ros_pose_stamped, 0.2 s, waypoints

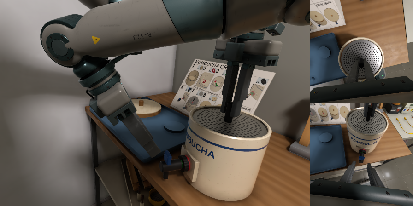R 407 92 128, 50 -23 -83, -42 -91 0, 45. L 595 6 199, 0 0 -100, -19 -98 0, 18. Base. Camera 174 -165 355, 64 68 -35, 74 -67 6
right_pose: {position: {x: 0.4074, y: 0.0921, z: 0.1278}, orientation: {x: 0.935, y: -0.204, z: 0.283, w: 0.062}}
right_gripper: {position: 0.0450}
left_pose: {position: {x: 0.5948, y: 0.0063, z: 0.1992}, orientation: {x: 0.995, y: -0.097, z: 0.001, w: 0.000}}
left_gripper: {position: 0.0178}
base: {forward: 0.0000, left: 0.0000, turn_left: 0.000}

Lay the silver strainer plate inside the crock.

right_pose: {position: {x: 0.4074, y: 0.0923, z: 0.1278}, orientation: {x: 0.935, y: -0.204, z: 0.282, w: 0.062}}
left_pose: {position: {x: 0.5950, y: 0.0070, z: 0.1543}, orientation: {x: 0.995, y: -0.097, z: 0.001, w: 0.001}}
left_gripper: {position: 0.0001}
